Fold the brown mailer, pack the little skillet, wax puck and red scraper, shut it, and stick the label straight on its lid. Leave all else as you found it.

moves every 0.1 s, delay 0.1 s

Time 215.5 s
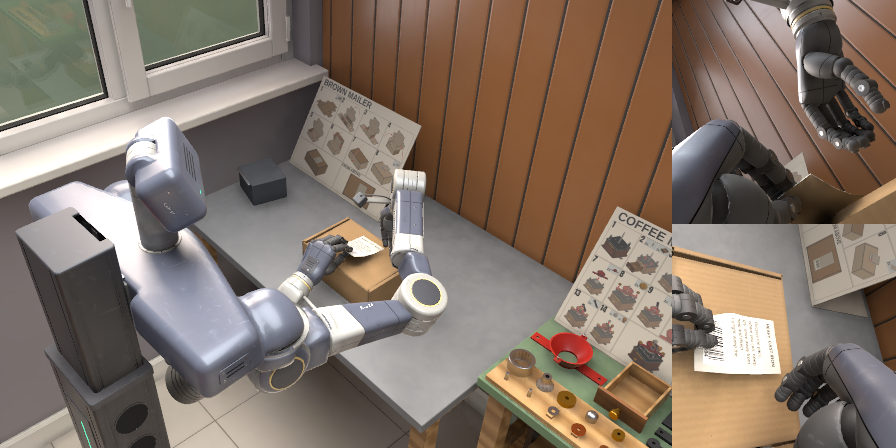C537 R537751561502598479489521597040t514519624i521574625m504574626r487575621l472577609e541710471 L512758565563531571479595477000t515458624i520448625m504447625r488451621l472451610e436750460

R479507525 L496499504e487516509
R481506523 Le496505503
R488503513501500500500
hold
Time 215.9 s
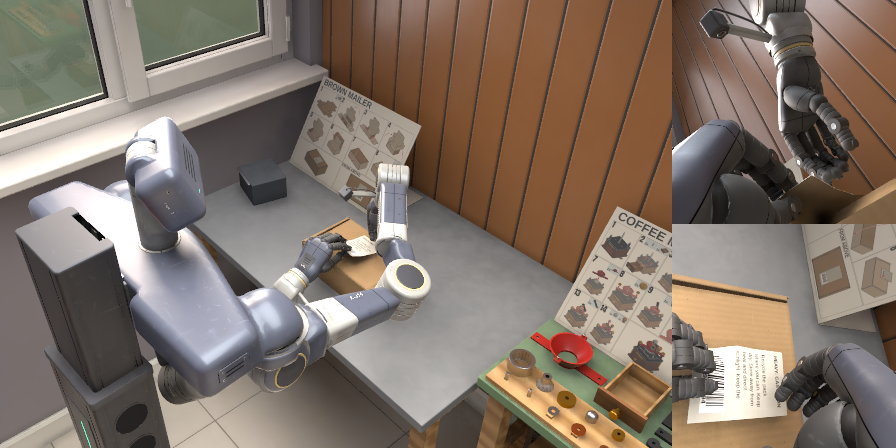C537 R530754570502598479489521597040t514519624i521574625m504574626r487575621l472577609e535710479 L511758566566531568478595478000t516458624i521448625m504447625r488451621l472451610e432754462

hold
hold
hold
R499499500
R496503503
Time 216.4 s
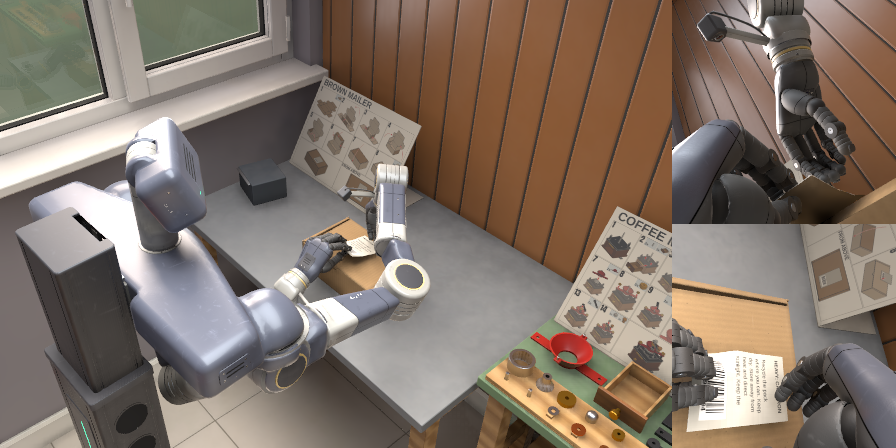C537 R530754570502598480489520597040t514519624i521574625m504574626r487575621l472577609e535710479 L511758566566531568478595478000t516458624i521448625m504447625r488451621l472451610e433754462

R491509509
R490514511
R493513508
R496512503
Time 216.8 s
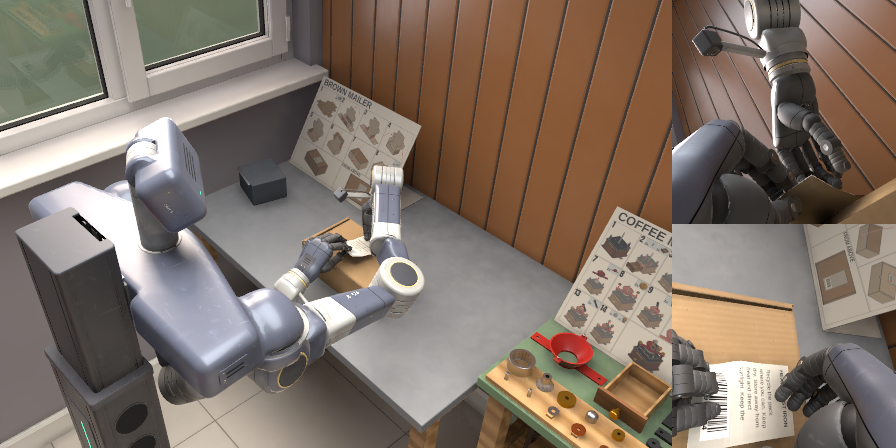C537 R527758574502598480489521597040t514519624i521574625m504574626r487575621l472577609e531712483 L511758566566531568478595478000t516458624i521448625m504447625r488451621l472451610e433754462

R498511500
R499507499500500500500
hold
Rm499502500
